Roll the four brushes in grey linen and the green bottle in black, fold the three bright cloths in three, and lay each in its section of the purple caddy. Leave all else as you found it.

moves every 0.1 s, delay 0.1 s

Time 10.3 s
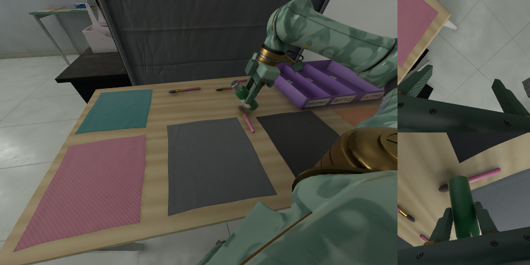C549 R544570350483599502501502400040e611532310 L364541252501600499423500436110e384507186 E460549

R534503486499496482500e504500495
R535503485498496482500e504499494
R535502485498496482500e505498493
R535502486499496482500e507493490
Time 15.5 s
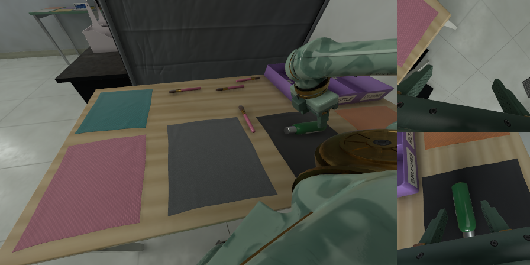C549 R593575328556583501513493401062e620514288 L364541252501600500423500436110e384507186 E460549

R482508507512521510500e501516509
R476509510514526513500e499517512
R470508512514530514500e499519515
R466507513514534515500e496520518
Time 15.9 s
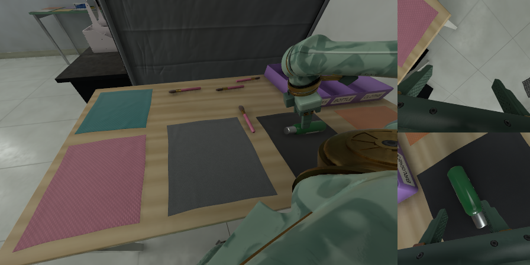C549 R586578331546589501485509402062e620519292 L364541252501600500423500436110e384507186 E460549

R462504514513537516500e494520519
R461501514511538516500e493519519
R461498513509538516500e490515519
R462495512507536514500e490511518
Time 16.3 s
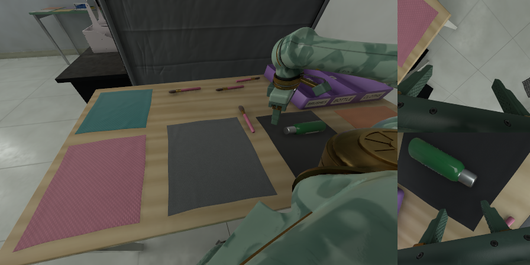C549 R567580339522597500428516432062e616529303 L364541252500600500423500436110e384507186 E460549

R464493510505533513500e490512517
R468492508503529511500e491510515
R474492506501524509500
R481493505500518507500
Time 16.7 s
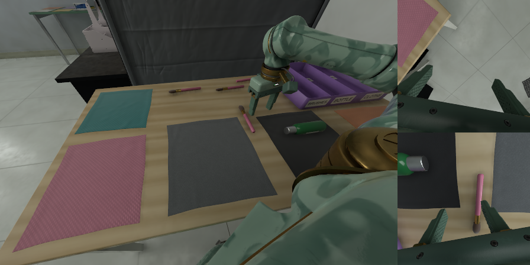C549 R554578343507600500405507470062e613532308 L364541252500600500423500436110e384507186 E460549

R488495503500511505500
R495498501501505502500
hold
hold
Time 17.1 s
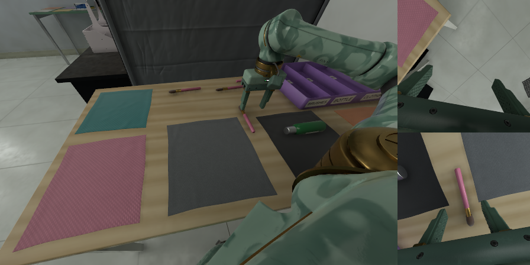C549 R548576344500600500401500489062e610533311 L364541252500600499423500436110e384507186 E460549

R500502499500500500468
R499516499
R499530500
R500528500500500501500
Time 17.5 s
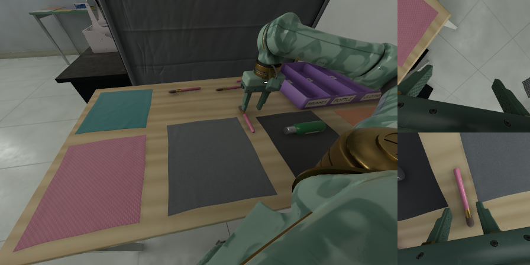C549 R548579344500600500401500489031e611533311 L364541252501600500423500436110e384507186 E460549

R500518499
R500512499
R500511500500500500500
R500507500
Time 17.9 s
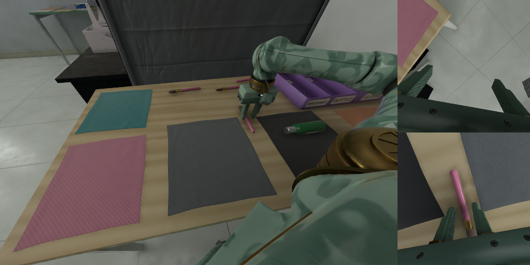C549 R548588344500600500401500489030e611533310 L364541252501600500423500436110e384507186 E460549

hold
hold
R501499499500500500470
hold
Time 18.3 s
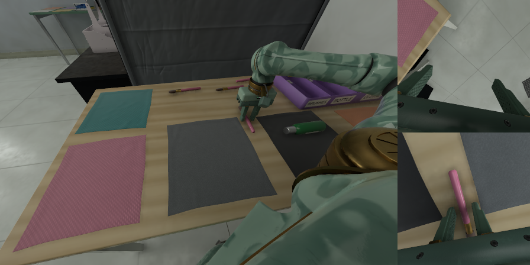C549 R548590344500600500401500490029e611533310 L364541252501600500423500436110e384507186 E460549

hold
hold
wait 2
R498485500
R497473500500499500500
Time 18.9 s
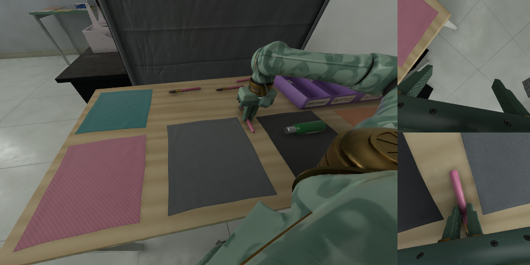C549 R548590344500600500401500490012e611533311 L364541252501600499423500436110e384507186 E460549

R496480498500493500500
R494492498500487500500
R493498498500484500500
R492499497500483500500
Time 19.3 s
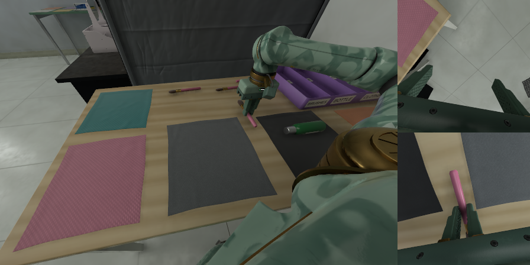C549 R545583344500600500403500477012e609533312 L364541252500600500423500436110e384507186 E460549

R491499495500484500500
R490499495500484500500
R489499495500484500500
R489500494500484500500
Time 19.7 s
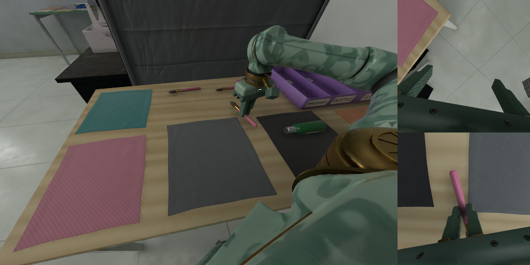C549 R542583343500600500410500456012e608534314 L364541252500600500423500436110e384507186 E460549

R488500493501483500500
R487499493501483500500
R487499493500484500500
R487499493500484500500
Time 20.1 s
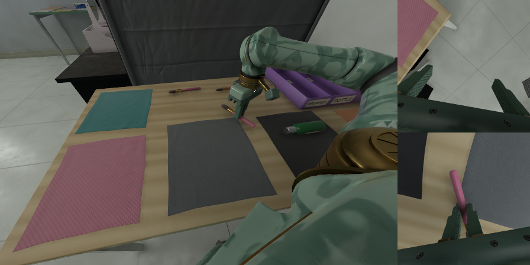C549 R536582340500600500426500432012e603535319 L364541252500600500423500436110e384507186 E460549

R486499493500484500500
R486499492500484500500
R486500492500484500500e488499510
R486499492500483500500
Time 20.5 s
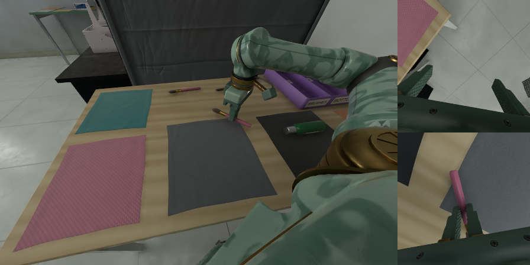C549 R530582337500600500443500418012e600536322 L364541252500600499423500436110e384507186 E460549

R486498493500483501500
R486500492500484500500
R486500492500484500500
R486499492500484500500
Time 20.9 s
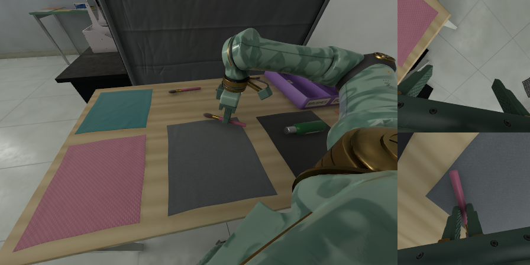C549 R523582334500600500468500405012e593536327 L364541252500600500423500436110e384507186 E460549

R487499493501484500500
R487499494501484501500
R488499494500483501500
R488500494500483500500
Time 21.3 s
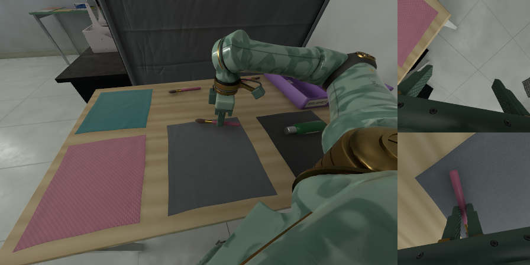C549 R517582331500600500492500400012e588537330 L364541252500600499423500436110e384507186 E460549

R489500494500484500500
R490500494500485500500
R491504495500491500500
R492510496500497500500
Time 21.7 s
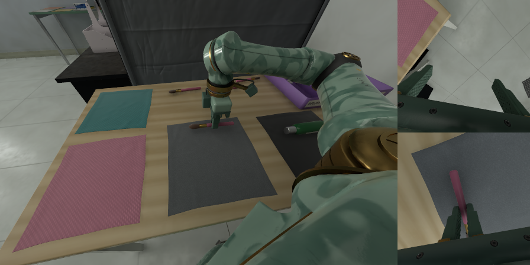C549 R512583329500600500515500401012e583538333 L364541252500600499423500436110e384507186 E460549

R492516497
R493518497
R496512498
hold
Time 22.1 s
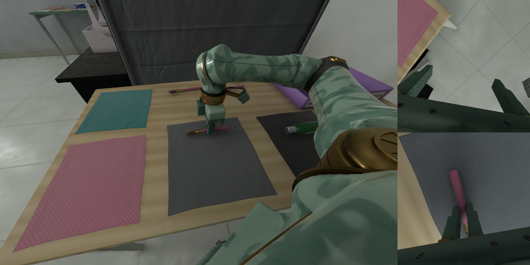C549 R509589327500600500517500401012e580541334 L364541252501600499423500436110e384507186 E460549

R500499499
hold
R500499500500500500510
R501500500500500500507
